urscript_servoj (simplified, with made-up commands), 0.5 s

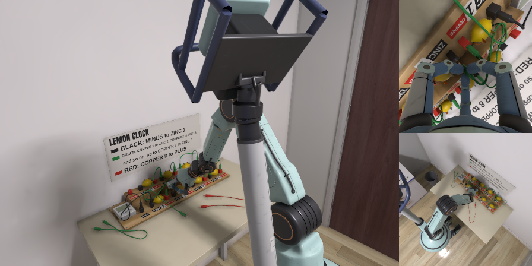R joints 6 20 121 123 27 -146, 554 36 68, 68 31 -67, 61 26 74, 9, tips 0 -13 132, 11 4 132, -11 5 132. Torso joints 195. Base. Camera -300 563 697, 72 -60 -34, -65 -76 -4
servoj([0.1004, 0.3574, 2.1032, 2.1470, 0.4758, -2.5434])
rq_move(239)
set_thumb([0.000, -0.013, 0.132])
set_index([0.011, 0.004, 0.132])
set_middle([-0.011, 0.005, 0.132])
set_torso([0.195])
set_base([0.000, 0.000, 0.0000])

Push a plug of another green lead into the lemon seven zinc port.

servoj([0.1019, 0.3972, 2.0870, 2.1868, 0.4952, -2.5835])
rq_move(255)
set_index([-0.005, 0.003, 0.119])
set_middle([0.004, 0.001, 0.121])
